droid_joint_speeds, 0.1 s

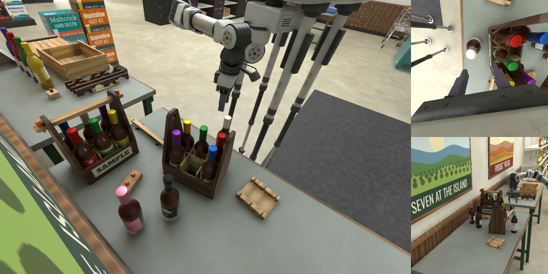R joints 28 109 -78 119 -68 91 -34, 568 233 296, 1 0 -100, 79 61 0, 52. Torso joints 673. Base. Camera 954 661 667, -43 -58 -69, -84 53 9

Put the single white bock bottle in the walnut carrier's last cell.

[-0.06, -0.08, -0.18, 0.25, -0.17, -0.19, 0.24, 0.52, 0.000, 0.000, 0.000, 0.00]
